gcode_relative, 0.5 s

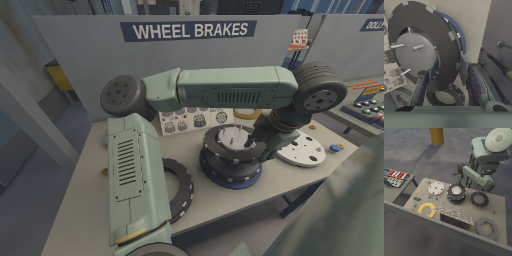R 351 -373 167, 23 -7 -97, -93 28 -24, 50. Base. Head -34 40. Camera 225 -47 508, 63 -43 -64, -56 -83 0

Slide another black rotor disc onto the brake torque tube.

G91 G1 X-10.6 Y2.6 Z-14.0 A-3.0 B-9.9 C-0.2 S31.1
M100 (base) 0.3 0.0 0.0
